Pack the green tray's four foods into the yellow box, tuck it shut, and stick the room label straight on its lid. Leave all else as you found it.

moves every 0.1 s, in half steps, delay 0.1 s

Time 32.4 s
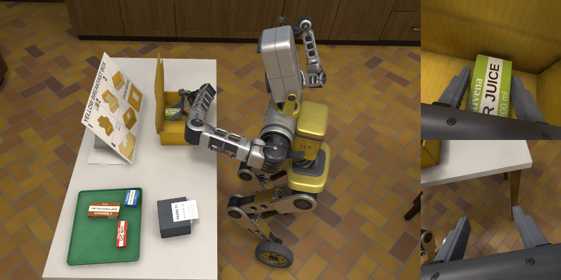C550 R574779629426567497496500600060e638807608 L460815555423564500500500600058e490765485

hold
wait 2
L502486501
L504468499
L509438499
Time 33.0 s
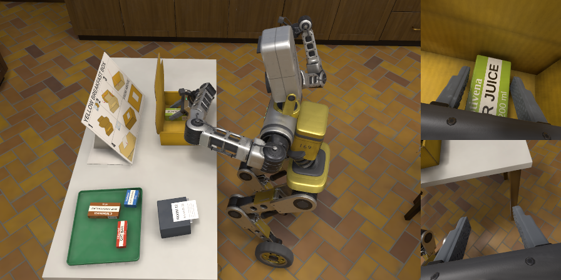C550 R574779629426567497496500600060e638807608 L460812555423564501501500600058e490764485

L513418494500502500500e502452490
L519418471507502498500e493446459
L522436438511502498497e483462428
L517460411513502498500e478480401
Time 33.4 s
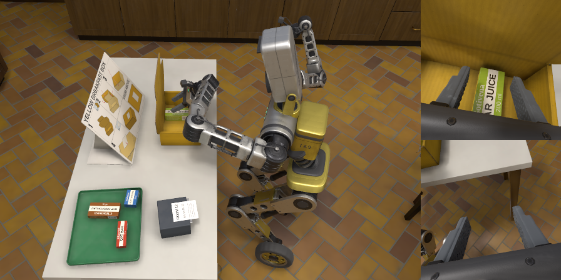C550 R574779629426567497496500600060e638807608 L464796549424564505502495600055e489754476

L512478396512500496500
L506490389512492496500
L501496386512484496500
L497500384508478495500
